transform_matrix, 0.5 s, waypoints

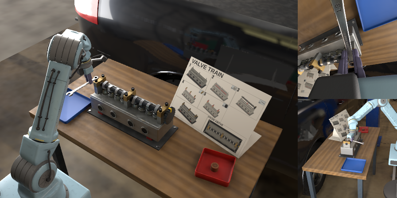R 540 204 200, 5 -10 -99, 21 97 -8, 12. Base. Camera -224 -666 1030, 63 44 -64, 57 -82 0
matrix: -0.976 0.213 0.054 0.540 0.207 0.974 -0.096 0.204 -0.074 -0.083 -0.994 0.200; gripper: 0.012
base: 0.000 0.000 0.000

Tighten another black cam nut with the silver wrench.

matrix: -0.977 0.207 0.053 0.537 0.201 0.974 -0.108 0.205 -0.074 -0.095 -0.993 0.197; gripper: 0.000
base: 0.000 0.000 0.001
